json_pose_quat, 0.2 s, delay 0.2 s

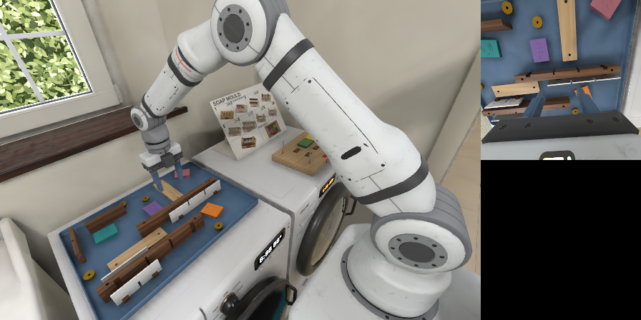R 648 135 1000, -1 0 -100, 1 -100 0, 62. Base. Camera 79 351 1424, 61 -57 -54, -71 -70 -7
{"arm": {"position": [0.648, 0.135, 1.000], "rotation": [0.002, 1.000, 0.003, -0.006], "gripper": 0.062}, "base": [0.000, 0.000, 0.000]}

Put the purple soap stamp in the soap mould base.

{"arm": {"position": [0.719, 0.184, 0.961], "rotation": [-0.001, 1.000, 0.022, -0.003]}}
